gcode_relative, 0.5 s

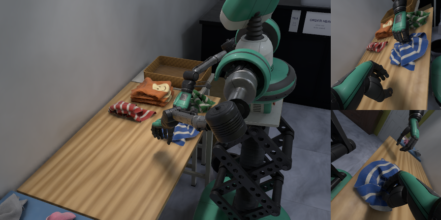R 324 -17 23, 0 5 -100, 10 99 5, 1, tips 16 42 121, 21 57 124, 4 60 124, -12 59 122, -28 61 109. L 323 240 92, 0 0 -100, -70 71 -1, 30, tips 15 -24 124, 21 -70 126, 4 -69 126, -13 -70 122, -28 -72 109. Base. Camera -93 1294 978, 31 -78 -55, -94 -35 -3

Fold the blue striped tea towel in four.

T1 G91 G1 X-0.1 Y1.7 Z-0.8 A0.0 B0.0 C0.0 S0.0
T1 M100 (thumb) 1.1 7.4 -3.9
T1 M100 (index) 0.5 -6.0 -2.7
T1 M100 (middle) 0.5 -4.5 -0.6
T1 M100 (ring) 0.0 -3.0 0.1
T1 M100 (little) 0.5 -3.1 0.1
T2 G91 G1 X0.0 Y0.0 Z0.0 A0.0 B0.0 C0.0 S30.2
